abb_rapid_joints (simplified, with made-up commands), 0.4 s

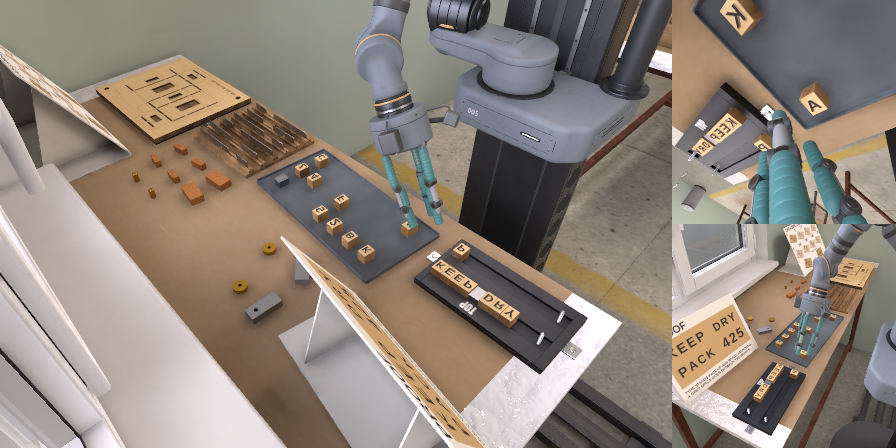R joints 88 -101 33 120 49 38 -45, 391 56 868, 3 48 -88, -6 -88 -48, 42. Torso joints 720. Base. Camera 948 442 1474, -48 -55 -69, -74 68 -3
MoveAbsJ [87.7,-100.6,33.0,119.9,49.1,37.6,-45.2], v10, fine, tool0;
g_MoveTo 41.8;
Set_torso [720.0];
Set_base [0.0,0.0,0.0];

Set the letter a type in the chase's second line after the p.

MoveAbsJ [89.5,-98.4,35.1,119.4,48.6,38.1,-48.2], v80, fine, tool0;
Set_base [0.0,0.2,0.0];
